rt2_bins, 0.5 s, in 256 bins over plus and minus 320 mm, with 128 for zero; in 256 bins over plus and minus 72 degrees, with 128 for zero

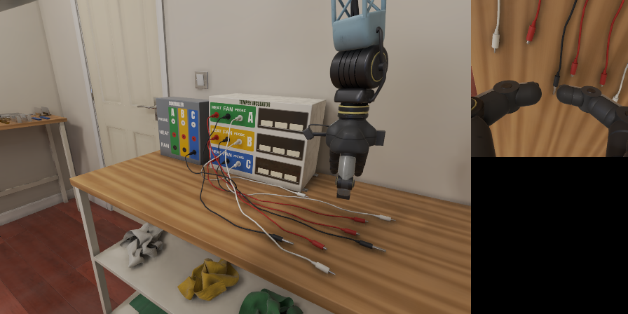R 602 -292 966, -1 -7 -100, 100 10 -2, 16, tips 0 -21 158, 30 122 159, 0 18 160, -30 124 158. Camera 39 -326 1222, 81 49 -33, 53 -85 3

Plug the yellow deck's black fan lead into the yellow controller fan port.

0 136 107 100 128 128 127 228 128 128 128 128 128 128 128 128 128 128 128 128
